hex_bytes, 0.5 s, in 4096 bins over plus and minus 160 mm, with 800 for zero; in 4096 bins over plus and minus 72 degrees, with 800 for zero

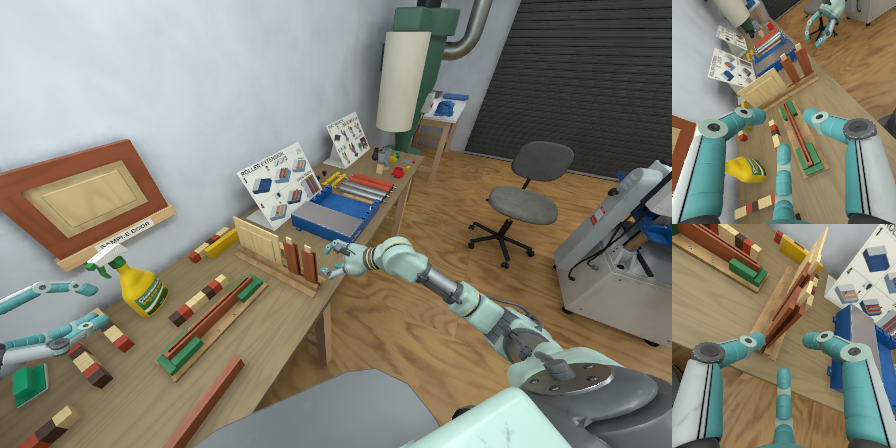R -17 544 461, -72 57 40, 49 0 87, 50, tips 0 -33 147, 28 17 147, -29 17 146. L -417 359 196, 49 47 73, 83 0 -56, 49, tips 0 33 147, 28 -16 147, -28 -17 147. Base. Head -21 40. Camera 709, 0 64 77, 100 0 0

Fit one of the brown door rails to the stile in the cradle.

81D7EFA657F1812804A5A800800800800800800800800800802803803800800800A5C800800800800800800800800800800800800800800
